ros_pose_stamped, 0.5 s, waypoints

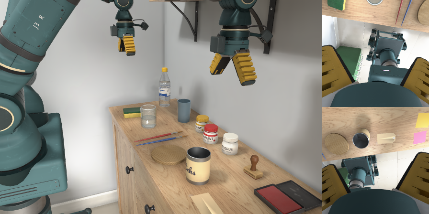R 596 -291 330, 0 0 -100, 0 -100 0, 87. L 458 203 341, 0 0 -100, 0 -100 0, 87. Camera 201 -810 481, 35 88 -34, 93 -37 -1
right_pose: {position: {x: 0.5963, y: -0.2909, z: 0.3305}, orientation: {x: 1.000, y: 0.000, z: 0.000, w: 0.000}}
right_gripper: {position: 0.0871}
left_pose: {position: {x: 0.4582, y: 0.2032, z: 0.3412}, orientation: {x: 1.000, y: 0.000, z: 0.000, w: 0.000}}
left_gripper: {position: 0.0872}

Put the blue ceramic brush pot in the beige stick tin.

right_pose: {position: {x: 0.5960, y: -0.3087, z: 0.3308}, orientation: {x: 1.000, y: 0.000, z: 0.000, w: 0.000}}
left_pose: {position: {x: 0.4991, y: 0.2041, z: 0.3062}, orientation: {x: 0.995, y: -0.094, z: 0.010, w: -0.018}}
left_gripper: {position: 0.0720}
